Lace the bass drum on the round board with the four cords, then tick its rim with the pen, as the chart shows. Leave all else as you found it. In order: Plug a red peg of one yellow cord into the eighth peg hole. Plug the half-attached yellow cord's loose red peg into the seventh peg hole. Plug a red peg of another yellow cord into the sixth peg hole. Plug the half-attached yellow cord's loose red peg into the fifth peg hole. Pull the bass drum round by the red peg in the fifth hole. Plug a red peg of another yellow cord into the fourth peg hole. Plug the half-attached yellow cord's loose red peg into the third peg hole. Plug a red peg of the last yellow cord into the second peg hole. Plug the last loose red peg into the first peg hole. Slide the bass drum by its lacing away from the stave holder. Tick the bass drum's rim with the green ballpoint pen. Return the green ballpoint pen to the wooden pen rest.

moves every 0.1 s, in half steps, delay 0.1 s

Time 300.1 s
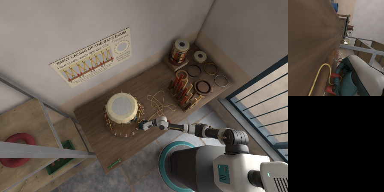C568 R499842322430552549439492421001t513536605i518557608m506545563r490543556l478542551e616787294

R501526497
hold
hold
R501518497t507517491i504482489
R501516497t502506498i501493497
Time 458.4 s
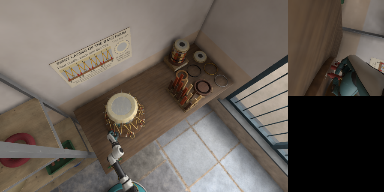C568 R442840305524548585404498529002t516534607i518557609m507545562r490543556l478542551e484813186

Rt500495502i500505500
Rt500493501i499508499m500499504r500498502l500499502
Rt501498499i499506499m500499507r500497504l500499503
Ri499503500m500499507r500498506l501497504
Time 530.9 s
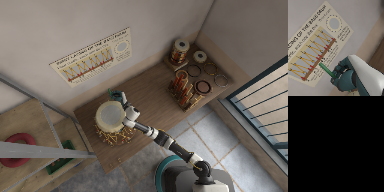C568 R443749352404512524525513596005t516538624i521558625m504557625r488554622l472555609e535785277

R480512485
R502508499
R505502502
R502496506
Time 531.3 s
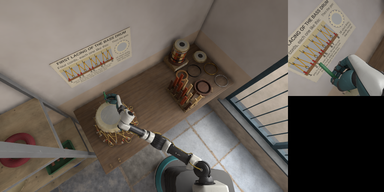C568 R437752349404512524526513596005t516538624i521558625m504557625r488554622l472555609e534785275

R500496509
R498496512
R498494512
R501482506
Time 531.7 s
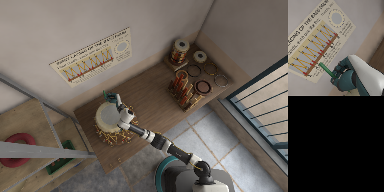C568 R437752352404512524525513596005t516538624i521558625m504557625r488554622l472555609e533783275

R498474494
R476480465
R457496440
R464502448
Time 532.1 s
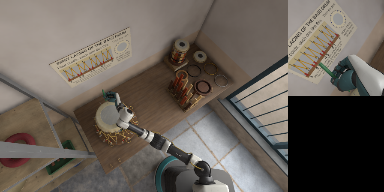C568 R433749349404512524525513596005t516538624i521558625m504557625r488555622l472555609e529779271

R488498477
hold
hold
hold
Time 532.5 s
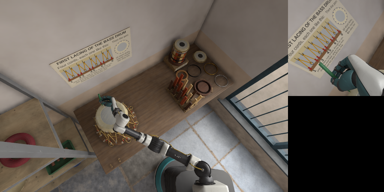C568 R430750344404512524526513596005t516538624i521558625m504557625r488555622l472555609e528779269

hold
R503496497
R504498498
R503502503503500501500
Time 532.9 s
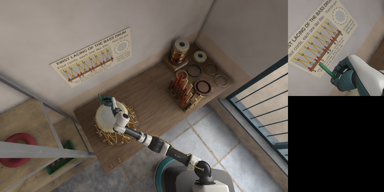C568 R430750344404512524526513596005t516538624i521558625m504557625r488555622l472555609e528779269

R503504503
R503504503
R504500498
R506500498
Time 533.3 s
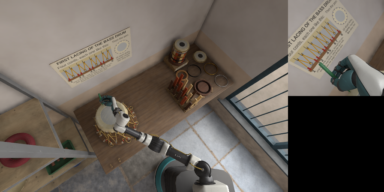C568 R430751345404512524526512596005t516538624i521558625m504557625r488555622l472555609e529780270

R505500496
R503500497
R503500497
R503496497
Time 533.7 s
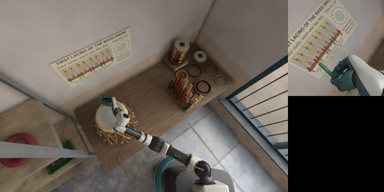C568 R430752345404511524526512596005t516538624i521558625m504557625r488554622l472555609e529780270

hold
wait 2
Rt499520492i499485494
hold
hold
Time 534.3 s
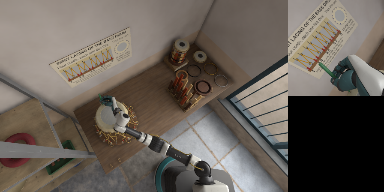C568 R430752345404512524526512596005t516538624i520558625m504557625r488554622l472555609e529780270

R504496498500502500500
R502498499498502501500
R499498503
R496498506
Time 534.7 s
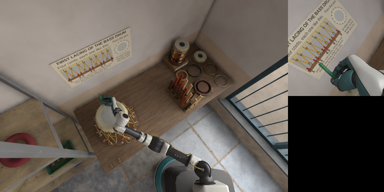C568 R429752346404511525526513596005t516538624i520558625m504557625r488554622l472555609e528779269

R493496509
R492494508
R497484503
R501474497
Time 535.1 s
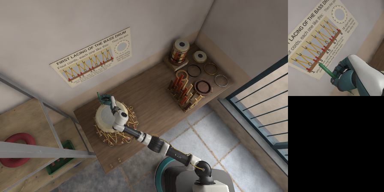C568 R427752348404512525526513596004t516538624i520558625m504556624r488555622l472555609e527774269

R496476467
R485492430
R484508433
R494510466
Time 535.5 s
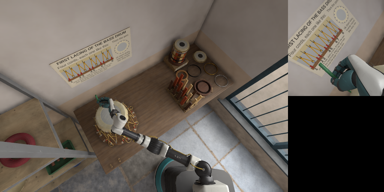C568 R424750338404512525526512596004t516538624i520558625m504556624r488555622l472555609e525777265

R504510494
R505504502
R499498503
R492496501
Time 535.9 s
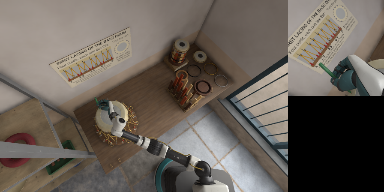C568 R424752338404512525526513596004t516538624i520558625m504556624r488554622l472555609e525777265

R488494503t498520492m500494497
R491494504
R496484502
R500476496
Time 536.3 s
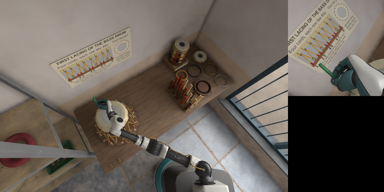C568 R421751339404512525526513596005t515538624i520558625m504556624r488555622l472555609e524771264

R506476469
R511490434
R510506428
R508512457
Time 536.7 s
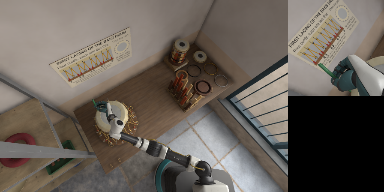C568 R422750330404512525526512596005t515538624i520558625m504556624r488555622l472555609e524779261

R505510487
R502506499
R498500501
R493498499
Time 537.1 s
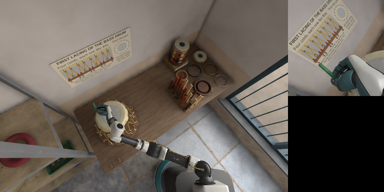C568 R422752329404511525526513596005t515538624i520558625m504556624r488555622l472555609e524780260

R488496497
R488496497
R492490497
R498478496
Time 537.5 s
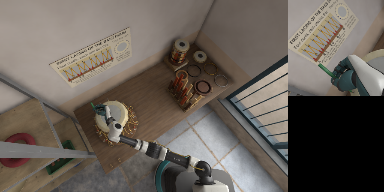C568 R419752329404512525526512596005t515538624i520558625m504556624r488555622l472555609e523776259

R510474483
R527484458
R536500437
R527502451
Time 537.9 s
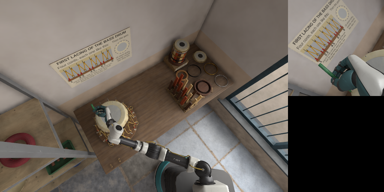C568 R422749322404512525526513596005t515538624i520558625m504556624r488555622l472555609e524783257

hold
R505496496
hold
hold
Rm500495498r500498499
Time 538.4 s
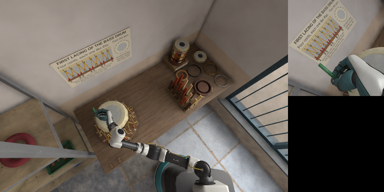C568 R424750320404512525526513596005t515538624i520558625m504556624r488555622l472555609e524785256

R500496500
R496498502500498500500
R494500502
R496502502
R500502500
